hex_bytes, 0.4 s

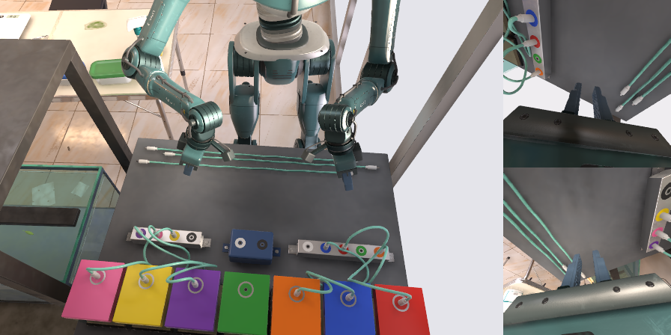R -176 788 498, -32 94 -4, -21 -11 -97, 22. L 247 783 446, 30 91 -28, 1 29 96, 22. Base. Camera 881, -1 85 53, 100 1 0

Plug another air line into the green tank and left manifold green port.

45F67CA8284362C6ABCCD83AADD8B376E64AB4CCCD800800800
